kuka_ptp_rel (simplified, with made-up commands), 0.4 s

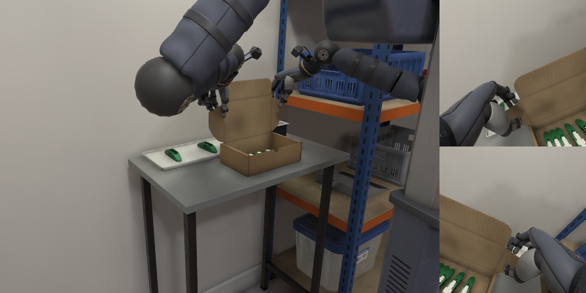R joints 13 13 -34 108 11 -63 33, 508 -14 170, 10 31 -95, 97 19 16, 28, tips 15 25 124, 24 68 125, 6 68 125, -10 40 66, -21 39 59. L joints -4 44 -28 127 1 -63 72, 450 213 170, 23 -23 -95, -95 -29 -16, 27, tips 15 -26 124, 24 -68 125, 6 -67 125, -10 -41 66, -22 -39 60. Torso joints 854. Base. Camera -463 558 395, 88 -34 -33, -36 -93 0

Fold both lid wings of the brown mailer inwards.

R: GRIP(23.3)
R: SET_thumb({thumb_x 0.1, thumb_y 5.2, thumb_z 0.1})
R: SET_index({index_x 0.0, index_y -3.6, index_z -0.4})
R: SET_middle({middle_x 0.0, middle_y -3.9, middle_z -0.2})
L: PTP_REL {A1 -0.18, A2 0.17, A3 0.13, A4 0.23, A5 0.04, A6 -0.03, A7 0.06}
L: GRIP(22.9)
L: SET_thumb({thumb_x -0.1, thumb_y -2.7, thumb_z 0.0})
L: SET_index({index_x 0.0, index_y 3.5, index_z 0.1})
L: SET_middle({middle_x 0.0, middle_y 4.5, middle_z 0.1})
